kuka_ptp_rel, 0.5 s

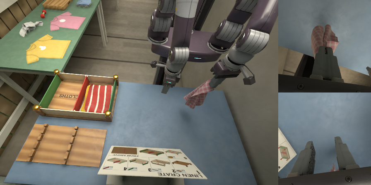R joints -12 32 -10 129 -1 29 -71, 389 -118 1098, -1 -1 -100, -99 11 1, 40. L joints -17 7 19 103 0 51 -147, 400 86 1191, 0 0 -100, 27 -96 0, 2. Torso joints 851. Base. Camera 808 -234 1644, -56 -2 -83, -14 99 6

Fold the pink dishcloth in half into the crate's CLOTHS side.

L: PTP_REL {A1 0.01, A2 -0.25, A3 -0.58, A4 -0.43, A5 -0.01, A6 1.38, A7 -8.94}
L: GRIP(0.0)
